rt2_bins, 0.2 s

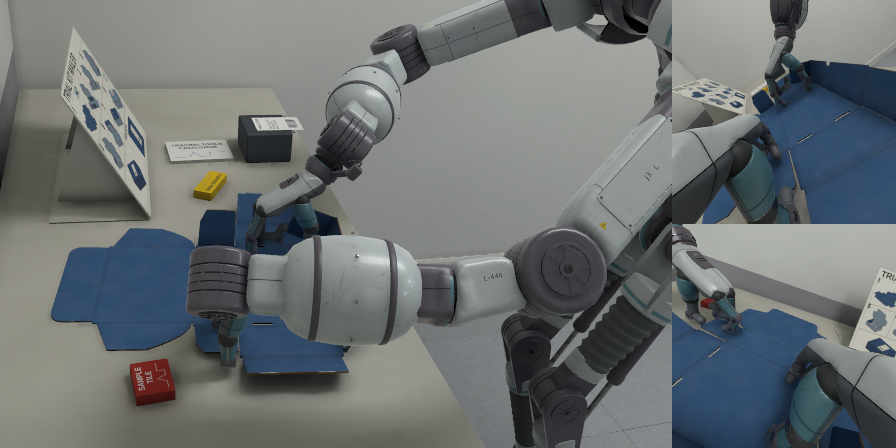R 698 66 22, -1 24 -97, 100 1 -1, 49, tips 22 10 153, 22 103 154, 8 54 92. L 796 290 11, 1 -10 -99, -4 99 -10, 30, tips 24 -23 134, 24 -92 135, 8 -54 93. Base. Camera 820 1203 772, -16 -85 -50, -99 13 10

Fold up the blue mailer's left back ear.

0 128 128 128 128 128 128 156 128 128 128 128 128 128 128 128 128 128 125 139 128 128 128 197 128 128 128 128 128 128 128 128 128 128 128 128
